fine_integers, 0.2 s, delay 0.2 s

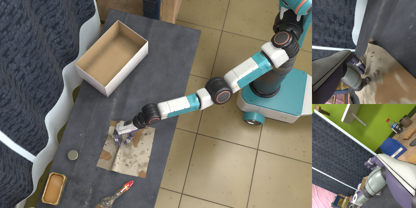R 481 -42 1122, 28 96 6, 96 -27 -8, 93, tips 15 -10 122, 21 103 119, 4 105 123, -13 105 119, -28 101 98. L 677 727 735, 2 59 -81, -99 -8 -8, 15, tips 13 -28 122, 21 -59 122, 4 -59 123, -12 -53 120, -28 -66 108. Camera 413 1184 2512, 8 -35 -93, -96 -26 1
48111,-4189,112239,-13866,-9622,-13913,9310,1482,-971,12204,2128,10338,11906,393,10506,12291,-1256,10535,11947,-2837,10149,9843,67713,72716,73502,-19361,17482,5419,1550,1337,-2842,12190,2074,-5904,12207,427,-5880,12261,-1237,-5266,11984,-2796,-6583,10765

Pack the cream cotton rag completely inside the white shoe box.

48140,-4165,112225,-13868,-9624,-13915,9310,1481,-970,12204,2128,10337,11907,393,10506,12291,-1256,10535,11947,-2837,10148,9843,67565,72702,73322,-19380,17596,5244,269,1500,-3694,12201,2075,-5519,12110,427,-5239,12263,-1236,-4757,11982,-2750,-5930,10764
